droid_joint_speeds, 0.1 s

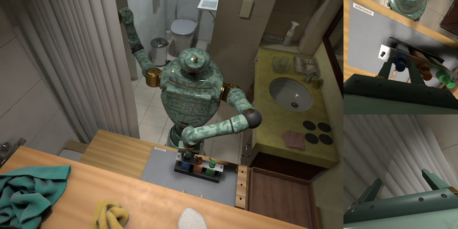R joints 101 140 -13 111 -97 77 14, 109 -548 674, 87 -48 14, -40 -85 -35, 110. L joints 125 23 -117 104 -92 82 -122, 458 85 168, -1 -1 -100, -16 99 0, 43. Torso joints 300. Base. Camera 1043 144 1213, -62 -17 -76, -28 96 2

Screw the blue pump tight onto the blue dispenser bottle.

[0.00, 0.00, 0.00, 0.00, 0.00, 0.00, 0.00, 0.00, 0.43, 0.06, 0.18, 0.02, 0.18, 0.40, -0.21, 0.61, 0.000, 0.000, 0.000, 0.00]
